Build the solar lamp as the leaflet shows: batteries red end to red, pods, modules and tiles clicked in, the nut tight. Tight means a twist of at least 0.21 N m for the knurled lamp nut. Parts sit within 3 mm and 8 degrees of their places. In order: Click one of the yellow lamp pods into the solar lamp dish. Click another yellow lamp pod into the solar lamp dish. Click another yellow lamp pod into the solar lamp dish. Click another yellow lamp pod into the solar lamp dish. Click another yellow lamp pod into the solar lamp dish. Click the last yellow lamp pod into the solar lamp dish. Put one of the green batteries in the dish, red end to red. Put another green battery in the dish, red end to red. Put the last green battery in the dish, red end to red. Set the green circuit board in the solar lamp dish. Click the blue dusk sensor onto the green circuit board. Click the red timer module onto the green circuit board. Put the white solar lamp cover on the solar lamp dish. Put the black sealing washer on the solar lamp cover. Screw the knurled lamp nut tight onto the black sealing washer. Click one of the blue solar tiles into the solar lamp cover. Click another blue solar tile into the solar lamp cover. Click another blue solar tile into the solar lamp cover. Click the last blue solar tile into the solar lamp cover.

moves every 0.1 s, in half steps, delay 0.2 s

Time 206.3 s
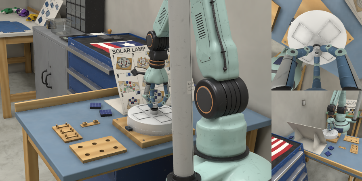C520 R525638588500600500582500558024t500481646i518509646m482510646e549511535

R503500499499614497500
R503500499500612500500
R503500499500612500500
R503500499501606498500t500515493i481494491m517488490
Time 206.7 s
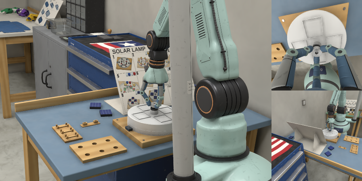C520 R525638588500600500597500476024t500481646i518509646m482510646e549511535

R503500499499566497500
hold
hold
R501500498
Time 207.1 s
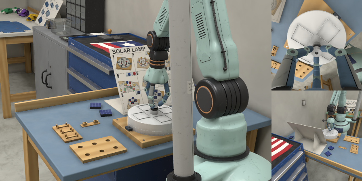C520 R525638588500600500559500419024t500481646i517510646m481509646e549511535

R501500498500500500500t500511495i486495494m514492493
Rt500504498i495498498m505497498
Rt500499500i501501500m499500500
Rt500497500i503502500m497501500
Rt500495500i504503500m496502500
R500502500t500494500i505503500m496504500
Rt500495500m498503500
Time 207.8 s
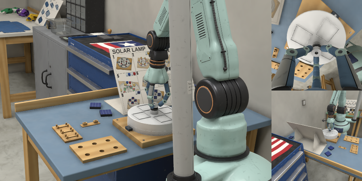C520 R525638588500600500557500418028t500478647i519510646m479510647e549511535

Rt500498500
hold
hold
R500500500500492500500
